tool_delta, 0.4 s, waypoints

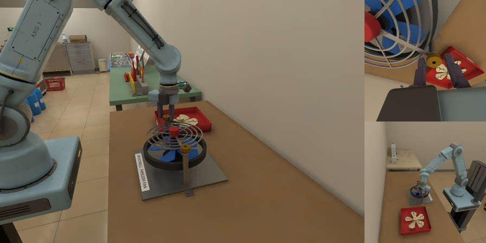R -48 290 680, 0 100 0, -86 0 50, 35. Base. Camera 429, -1 41 91, 100 2 0

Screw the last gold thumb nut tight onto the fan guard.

R486507500500500390500 B500500500
